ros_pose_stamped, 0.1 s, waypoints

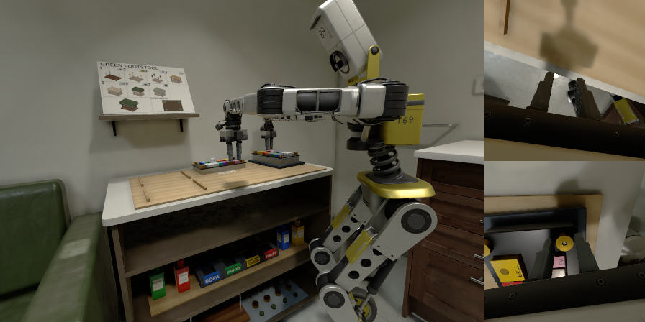R 410 -615 888, 0 1 -100, -62 -79 0, 30. L 517 -4 926, 0 0 -100, -67 -74 0, 31. Base. Camera 318 870 1075, 19 -97 -18, -98 -18 -4
right_pose: {position: {x: 0.4105, y: -0.6153, z: 0.8876}, orientation: {x: -0.945, y: 0.326, z: 0.001, w: 0.002}}
right_gripper: {position: 0.0303}
left_pose: {position: {x: 0.5166, y: -0.0037, z: 0.9263}, orientation: {x: -0.933, y: 0.360, z: 0.003, w: 0.001}}
left_gripper: {position: 0.0312}
base: {forward: 0.0000, left: 0.0000, turn_left: 0.000}

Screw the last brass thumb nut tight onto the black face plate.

right_pose: {position: {x: 0.4108, y: -0.6159, z: 0.8881}, orientation: {x: -0.926, y: 0.377, z: 0.001, w: 0.001}}
right_gripper: {position: 0.0003}
left_pose: {position: {x: 0.5162, y: -0.0041, z: 0.9260}, orientation: {x: -0.934, y: 0.357, z: 0.001, w: 0.002}}
